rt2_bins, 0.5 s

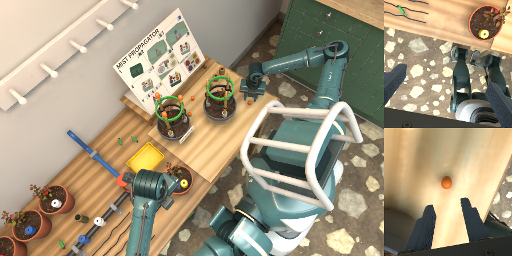R 368 -364 92, -1 1 -100, -89 -46 1, 36. L 280 280 422, 0 0 -100, 0 -100 0, 110. Base. Camera 65 314 1258, 33 -29 -90, -77 -64 -7

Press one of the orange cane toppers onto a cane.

0 128 125 117 128 128 128 172 128 128 128 128 128 128 0 128 128 128
